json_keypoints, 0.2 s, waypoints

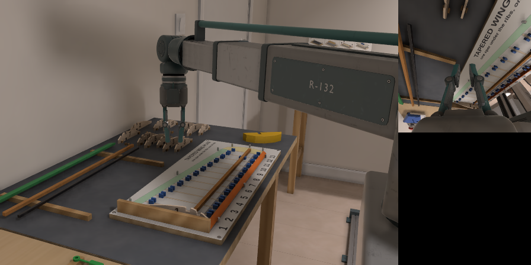R 616 -408 77, -7 13 -99, -92 -40 1, 20. Camera 171 502 397, 36 -89 -29, -92 -39 2
{"arm": {"points": [624.5, -423.5, 195.9, 634.6, -400.4, 76.9, 598.0, -416.5, 77.4]}}

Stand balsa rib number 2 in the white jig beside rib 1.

{"arm": {"points": [661.5, -500.7, 196.4, 680.2, -486.3, 77.1, 640.3, -489.1, 77.2]}}
